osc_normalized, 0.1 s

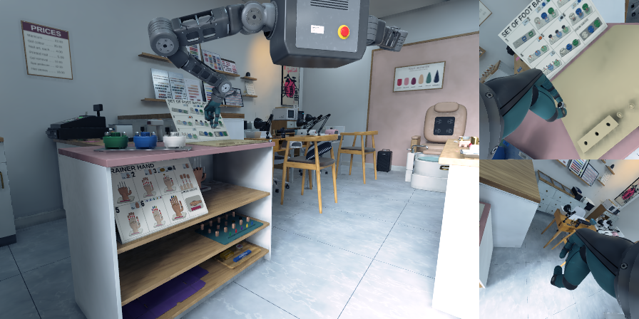R 544 -332 1260, 1 0 -100, 100 -1 1, 11, tips 17 29 107, 17 65 108, 7 44 74, -10 40 66. L 393 340 907, 0 1 -100, -91 -41 0, 5, tips 15 -32 124, 16 -60 126, 7 -44 63, -10 -43 55. Base. Camera -900 531 916, 96 -25 -15, -25 -97 0

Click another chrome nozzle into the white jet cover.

[0.000, 0.000, 0.000, 0.000, 0.000, 0.000, 0.78, 0.000, 0.000, 0.000, 0.000, 0.000, 0.000, 0.000, 0.000, 0.000, 0.000, 0.000, 0.000, -0.067, 0.124, 0.014, 0.001, 0.002, -0.013, 1.00, 0.000, 0.000, 0.000, 0.000, 0.000, 0.000, 0.000, 0.000, 0.000, 0.000, 0.000, 0.000, 0.000, 0.000, 0.000]
